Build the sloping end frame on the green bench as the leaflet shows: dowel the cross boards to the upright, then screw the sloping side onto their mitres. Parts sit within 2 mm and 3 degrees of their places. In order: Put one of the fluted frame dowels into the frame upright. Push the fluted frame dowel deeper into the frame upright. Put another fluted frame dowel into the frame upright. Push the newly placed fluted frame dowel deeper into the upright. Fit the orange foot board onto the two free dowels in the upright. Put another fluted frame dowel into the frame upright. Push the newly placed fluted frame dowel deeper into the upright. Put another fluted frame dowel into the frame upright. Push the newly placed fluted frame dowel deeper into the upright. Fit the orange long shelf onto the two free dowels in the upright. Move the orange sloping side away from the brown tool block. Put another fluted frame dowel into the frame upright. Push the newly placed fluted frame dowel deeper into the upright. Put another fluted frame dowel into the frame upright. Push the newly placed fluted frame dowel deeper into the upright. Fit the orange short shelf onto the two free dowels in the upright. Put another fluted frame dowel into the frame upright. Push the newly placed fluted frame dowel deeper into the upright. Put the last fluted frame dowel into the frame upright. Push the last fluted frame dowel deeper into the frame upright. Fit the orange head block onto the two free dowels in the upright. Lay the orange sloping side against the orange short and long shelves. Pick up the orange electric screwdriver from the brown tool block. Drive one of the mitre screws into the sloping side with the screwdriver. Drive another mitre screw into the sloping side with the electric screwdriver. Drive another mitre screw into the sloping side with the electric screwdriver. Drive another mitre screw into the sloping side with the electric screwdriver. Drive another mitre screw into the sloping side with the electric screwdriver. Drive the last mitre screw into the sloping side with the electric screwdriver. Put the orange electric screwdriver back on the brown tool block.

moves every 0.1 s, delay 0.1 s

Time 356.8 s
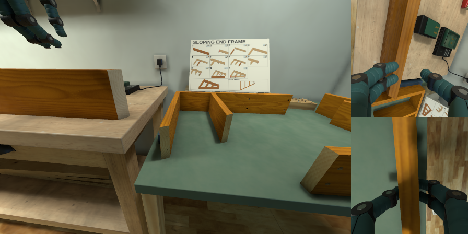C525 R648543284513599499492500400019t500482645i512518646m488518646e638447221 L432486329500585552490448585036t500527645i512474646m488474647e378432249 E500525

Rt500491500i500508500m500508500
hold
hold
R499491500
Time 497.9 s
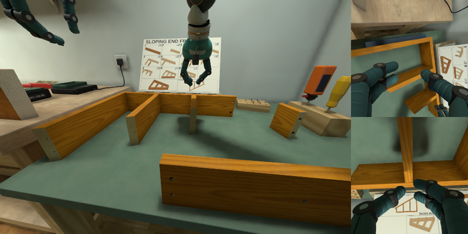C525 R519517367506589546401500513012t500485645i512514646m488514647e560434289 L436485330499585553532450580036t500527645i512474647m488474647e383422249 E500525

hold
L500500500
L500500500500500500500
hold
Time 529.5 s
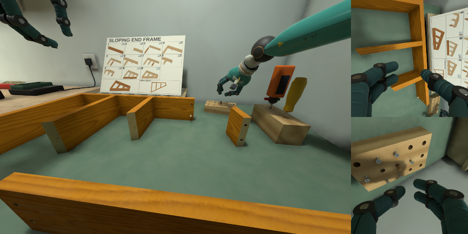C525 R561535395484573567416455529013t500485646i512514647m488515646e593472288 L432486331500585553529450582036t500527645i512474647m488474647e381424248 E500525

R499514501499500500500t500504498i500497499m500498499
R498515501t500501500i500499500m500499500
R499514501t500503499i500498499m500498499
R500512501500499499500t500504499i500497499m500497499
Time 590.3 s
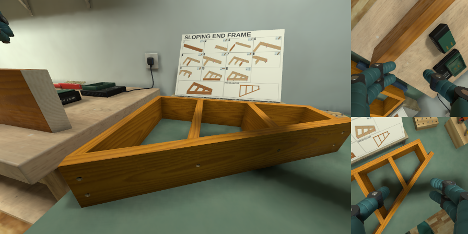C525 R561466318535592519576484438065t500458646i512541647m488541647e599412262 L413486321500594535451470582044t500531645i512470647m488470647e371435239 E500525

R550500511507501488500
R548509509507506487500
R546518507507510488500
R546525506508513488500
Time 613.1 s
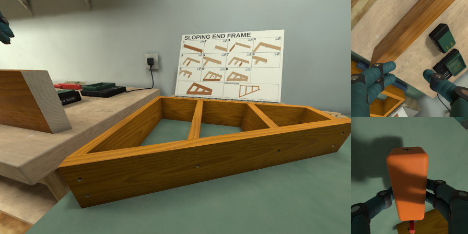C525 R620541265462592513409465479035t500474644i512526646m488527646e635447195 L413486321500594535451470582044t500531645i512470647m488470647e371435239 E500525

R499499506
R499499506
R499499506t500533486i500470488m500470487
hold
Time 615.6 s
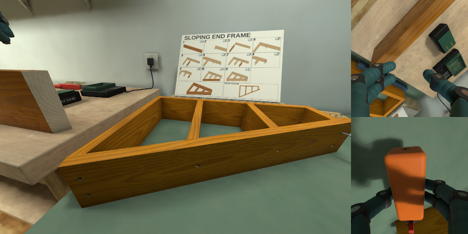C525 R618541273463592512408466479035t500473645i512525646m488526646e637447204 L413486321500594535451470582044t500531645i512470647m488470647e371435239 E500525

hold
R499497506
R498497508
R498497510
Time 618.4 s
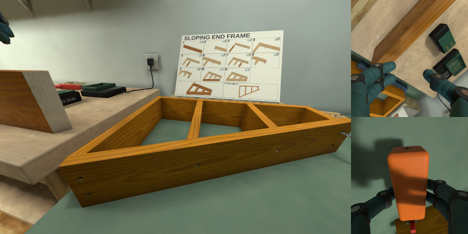C525 R617541276463592510408466479035t500475644i512527647m488527647e637447208 L413486321500594535451469581044t500531645i512470647m488470647e371435240 E500525

hold
hold
R497496514
hold
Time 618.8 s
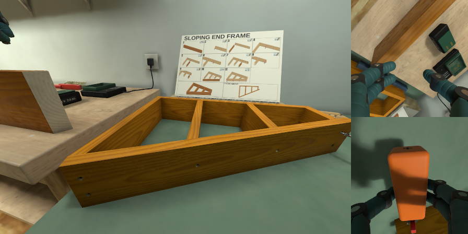C525 R617541276463592510408466479035t500475644i512527647m488527647e637447208 L413486321500594535451469581044t500531645i512470647m488470647e371435240 E500525

hold
hold
R497496514
hold
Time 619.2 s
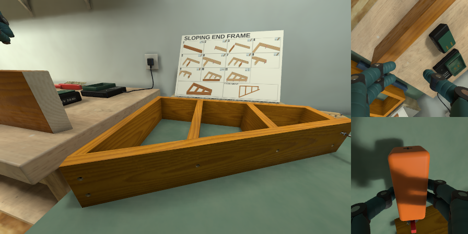C525 R617541276463592510408466479035t500475644i512527647m488527647e637447208 L413486321500594535451469581044t500531645i512470647m488470647e371435240 E500525

hold
hold
R496497513
hold
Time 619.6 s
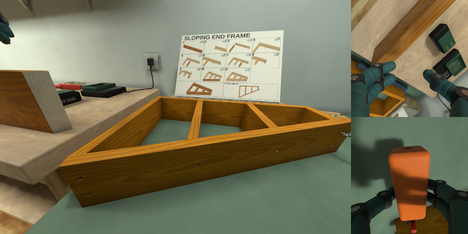C525 R617541277463592510408466479035t500475644i512527647m488528647e637447208 L413486321500594535451469581044t500531645i512470647m488470647e371435240 E500525

R497496514
R497496514
hold
hold
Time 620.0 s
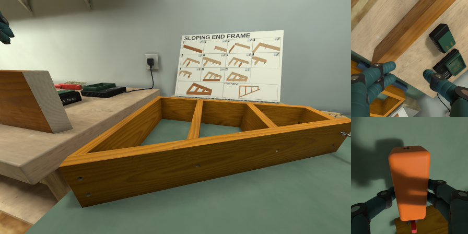C525 R617541277464593510408466479035t500475644i512527647m488528647e638447209 L413486321500594535451469581044t500531645i512470647m488470647e371435240 E500525

hold
R496496514
hold
hold
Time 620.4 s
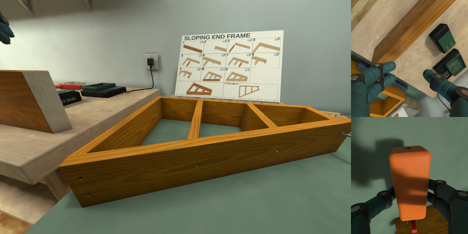C525 R617541277464593510408466479035t500475644i512527647m488528647e638447209 L413486321500594535451469581044t500531645i512470647m488470647e371435240 E500525

R497497514
hold
R497496514
hold
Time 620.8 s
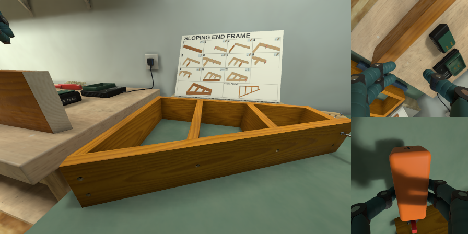C525 R617542277464593510408466479035t500476644i512528647m488528647e638447209 L413486321500594535451469581044t500531645i512470647m488470647e371435240 E500525

R496496514
hold
hold
R497496514
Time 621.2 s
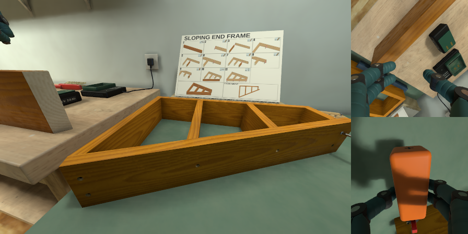C525 R617541278464593510408466479035t500476644i512528647m488528647e638447209 L413486321500594535451469581044t500531645i512470647m488470647e371435240 E500525

hold
R497496515
hold
R496496514
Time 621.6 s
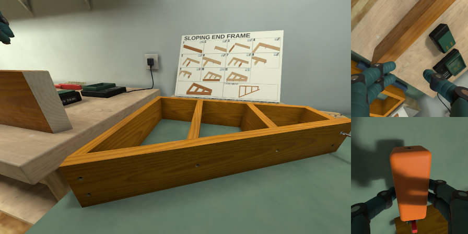C525 R617541278464593510408466479035t500476644i512528647m488528647e638447210 L413486321500594535451469581044t500531645i512470647m488470647e371435240 E500525

hold
hold
hold
hold
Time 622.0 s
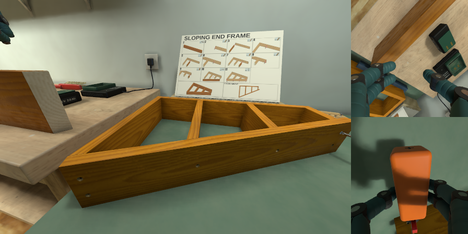C525 R617541278464593510408466479035t500476643i512528647m488528647e638447210 L413486321500594535451469581044t500531645i512470647m488470647e371435240 E500525

hold
hold
hold
hold
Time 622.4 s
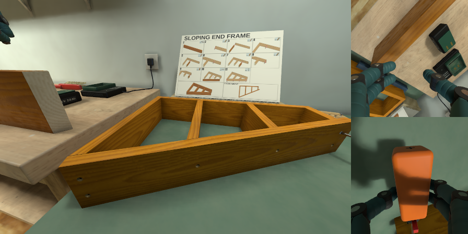C525 R617541278464593510408467479035t500477643i512529648m488529648e638447210 L413486321500594535451469581044t500531645i512470647m488470647e371435240 E500525

hold
R498497510
R499497506501500501500
R500498501
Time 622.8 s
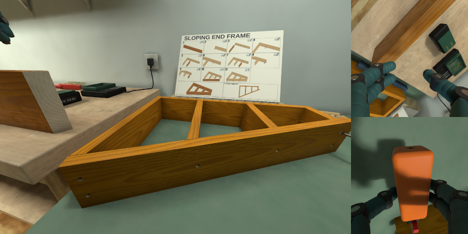C525 R617541278464593511408467479035t500477643i512529648m488529648e638447209 L413486321500594535451469581044t500531645i512470647m488470647e371435240 E500525

R501498494500500501500e499502490
R503491481e497503475
R505481472e494502462
R504467477500498499500e493500463
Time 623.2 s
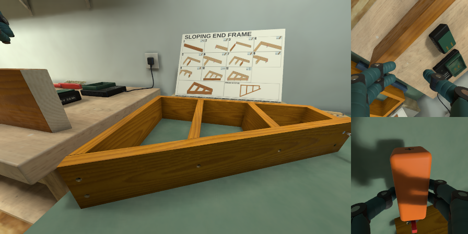C525 R618539274464593510408467479035t500476643i512528647m488528647e637446203 L413486321500594534451470582044t500531645i512470647m488470647e371435239 E500525

R503461489499495496500
R507464510499489491500
R512472526498482487500
R515475536498479485500
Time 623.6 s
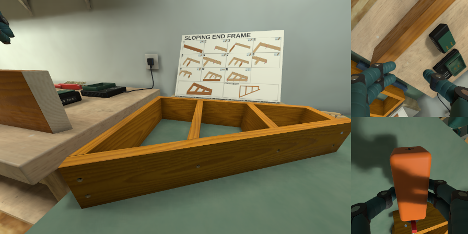C525 R620526270470595508408473471035t500476644i512528647m488528647e635446195 L413486321500594535451470582044t500531645i512470647m488470647e371435239 E500525

R516476537498478483500
R515477536498478483500
R515477536498478483500
R516477537499478483500
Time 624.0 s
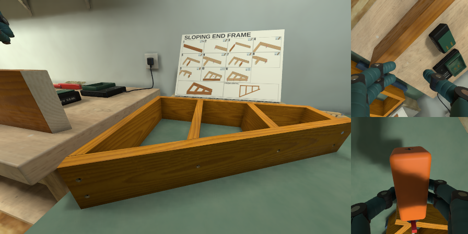C525 R628516285492600498418492443035t500476644i512528647m488528647e637444212 L413486321500594535451470582044t500531645i512470647m488470647e371435239 E500525

R516477537499478483500
R515478536499478482500
R515478535498478482500
R516478535498478483500
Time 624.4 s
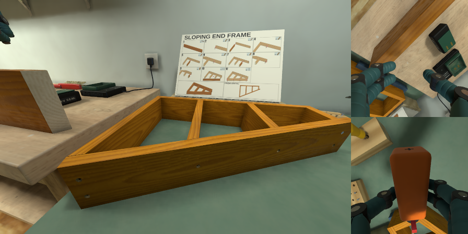C525 R635506300518598497441509420035t500476644i512528647m488528647e636444228 L413486321500594535451470582044t500531645i512470647m488470647e371435239 E500525

R516478535499478483500
R516480535499479482500e491495523
R517484535498480481500
R518491535497483479500
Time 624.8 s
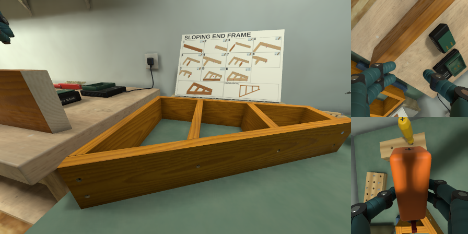C525 R643497316542591504473517405035t500476644i512528647m488528647e633443240 L413486321500594535451470582044t500531645i512470647m488470647e371435239 E500525

R519500535497486477500
R520505536498489475500
R521509536498490474500
R521512536498491473500
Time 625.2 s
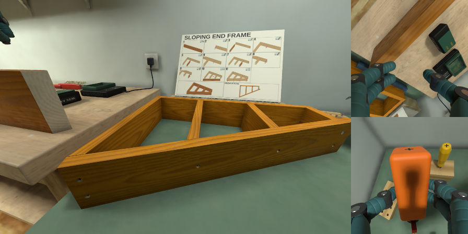C525 R652496331567573512501516401035t500476644i512528647m488528647e628444252 L413486321500594535451470582044t500531645i512470647m488470647e371435239 E500525

R522512536498491473500
R523512537498491473500e481517531
R523512537498491475500
R520510532498492480500
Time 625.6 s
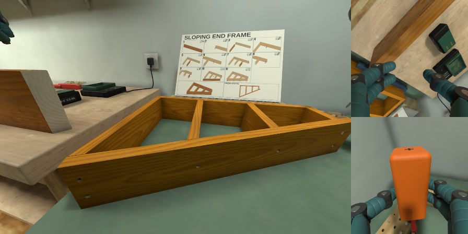C525 R662500347588542520519508402035t500476644i512528647m488528647e620451265 L413486321500594535451470582044t500531645i512470647m488470647e371435239 E500525

R516507523499495486500
R509503511500497492500
R503501503
hold
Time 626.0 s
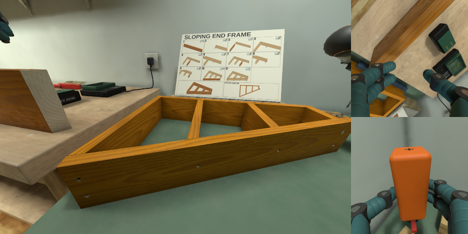C525 R668502358594523527528500404035t500476644i512528647m488528647e614459274 L413486321500594535451470582044t500531645i512470647m488470647e371435239 E500525

hold
hold
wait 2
R501500499
hold
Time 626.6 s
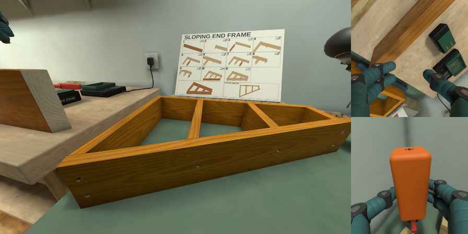C525 R668502358593522528528501404035t500476644i512528647m488528647e614459274 L413486321500594535451470582044t500531645i512470647m488470647e371435239 E500525

R500499499
hold
hold
R499504501t500533483m500470489
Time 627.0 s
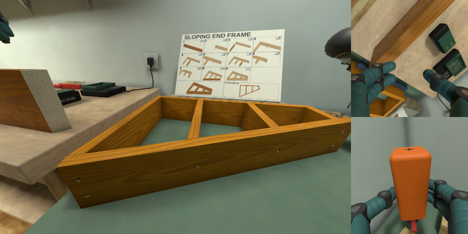C525 R668503358593522528528501404035t500476644i512528647m488528647e614459273 L413486321500594535451470582044t500531645i512470647m488470647e371435239 E500525

R499509502499500500500
R498510502499500499500
R498509502
R499507501
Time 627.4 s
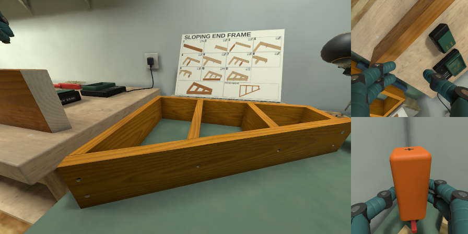C525 R668506359594522527528500404035t500476643i512528647m488528647e613461275 L413486321500594535451470582044t500531645i512470647m488470647e371435239 E500525

R500505500
R500503500
R500503500
R500503500
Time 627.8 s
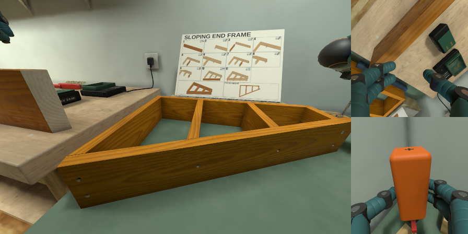C525 R668508359594522527528500404035t500476643i512528647m488528647e613463276 L413486321500594535451470582044t500531645i512470647m488470647e371435239 E500525

hold
R499503499
R499503499
R499504500
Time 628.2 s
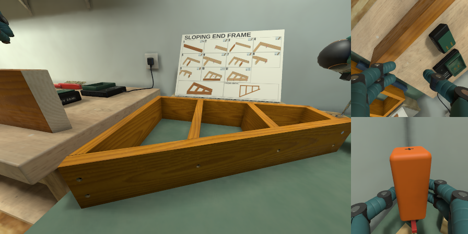C525 R668509359594521527528500404035t500476643i512528647m488528647e613463276 L413486321500594535451470582044t500531645i512470647m488470647e371435239 E500525

R500505501
hold
hold
R500503500499500501500
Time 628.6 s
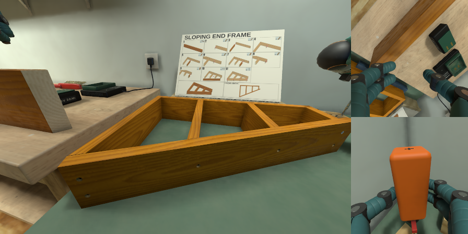C525 R668509359594521527528500404035t500476643i512528647m488528647e612464276 L413486321500594535451470582044t500531645i512470647m488470647e371435239 E500525

hold
R500503500
hold
hold
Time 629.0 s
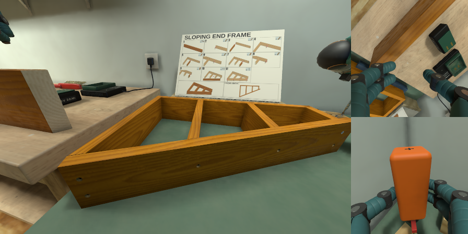C525 R668509359594522527528499404035t500476643i512528647m488528647e612463276 L413486321500594535451470582044t500531645i512470647m488470647e371435239 E500525

hold
R500500500
R500497500
R500493500
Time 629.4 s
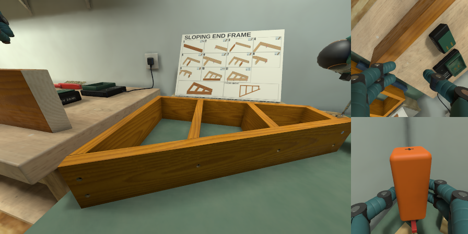C525 R668509359594522527528499404035t500476643i512528647m488528647e612463276 L413486321500594535451470582044t500531645i512470647m488470647e371435239 E500525

R500489500
R500485499
R500482499
R500480500
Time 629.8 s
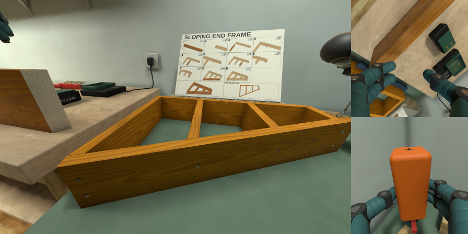C525 R668505359594522527528499404035t500476643i512528647m488528647e613461275 L413486321500594535451470582044t500531645i512470647m488470647e371435239 E500525

R499480500
R499483500
R500487499
R500493500
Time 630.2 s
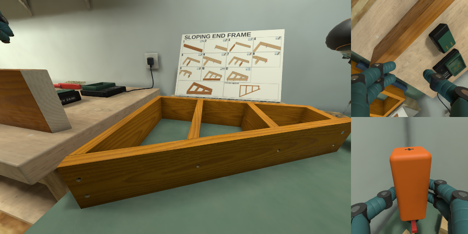C525 R668497359594522527528499404035t500476643i512528647m488528647e614457273 L413486321500594535451470582044t500531645i512470647m488470647e371435239 E500525

R500497500
hold
hold
R497493491
R495488481501501501500
